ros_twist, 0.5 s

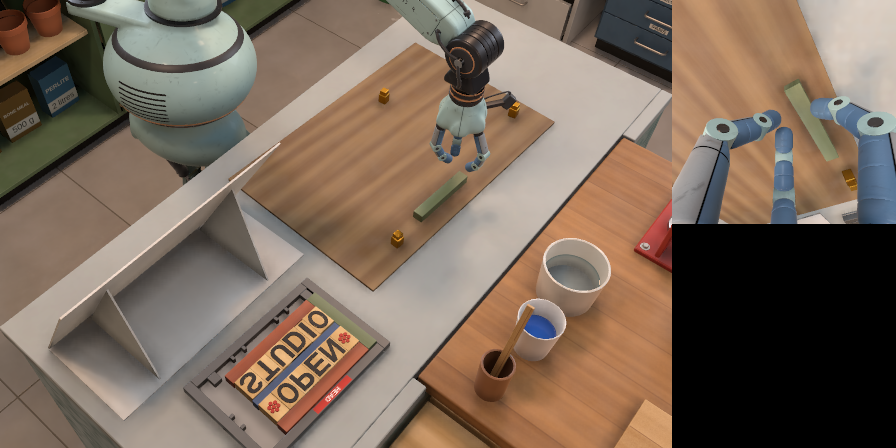R -200 -663 73, 0 0 -100, -99 -16 0, 24, tips 0 -12 146, 31 18 146, -10 6 146. Base. Camera -1197 -815 1116, 57 23 -79, 38 -93 1

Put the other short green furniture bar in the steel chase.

twist: {linear: {x: -0.002, y: -0.008, z: -0.080}, angular: {x: 0.02, y: 0.01, z: -0.02}}
gripper: {position: 0.024}
thumb: {thumb_x: 0.000, thumb_y: 0.000, thumb_z: 0.000}
index: {index_x: 0.000, index_y: 0.000, index_z: 0.000}
middle: {middle_x: 0.000, middle_y: 0.000, middle_z: 0.000}
cmd_vel: {linear: {x: 0.000, y: 0.000}, angular: {z: 0.000}}
